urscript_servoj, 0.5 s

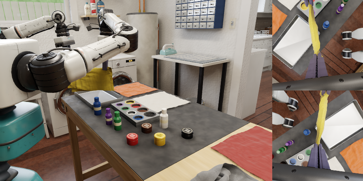R joints 104 30 -82 68 -79 105 -55, 546 -188 235, -2 10 -99, 99 11 -1, 2. L joints 102 7 -77 62 -82 101 -25, 525 -6 235, 1 -14 -99, -99 -11 0, 2. Torso joints 322. Base. Camera -421 -602 448, 92 24 -31, 24 -97 -3
servoj([1.8129, 0.5302, -1.4305, 1.1879, -1.3734, 1.8381, -0.9665]) # right
rq_move(251) # right
servoj([1.7767, 0.1190, -1.3374, 1.0898, -1.4375, 1.7675, -0.4405]) # left
rq_move(251) # left
set_torso([0.322])
set_base([0.000, 0.000, 0.0000])

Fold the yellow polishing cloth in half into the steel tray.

servoj([1.8126, 0.5316, -1.4296, 1.1892, -1.3731, 1.8376, -0.9675]) # right
rq_move(255) # right
servoj([1.7775, 0.1197, -1.3402, 1.0947, -1.4410, 1.7670, -0.4378]) # left
rq_move(252) # left
set_base([0.026, 0.001, 0.1081])
